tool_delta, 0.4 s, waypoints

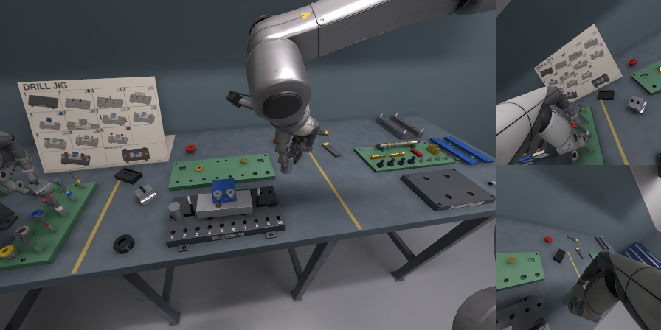R 99 287 351, 1 100 1, 66 -1 75, 11, tips 15 31 134, 16 69 135, 7 48 68, -11 47 60. L -438 272 259, 0 100 0, 38 0 -93, 6, tips 16 -34 134, 17 -67 135, 7 -47 80, -11 -43 71. Base. Head -9 41. Camera 464, 0 66 75, 100 0 0

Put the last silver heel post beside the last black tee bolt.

R508461583501500500489t499519494i503481494m500500500r500500500 L500499500500500500499t500500499i500500500m500500500r500500500 B500500500 E501500
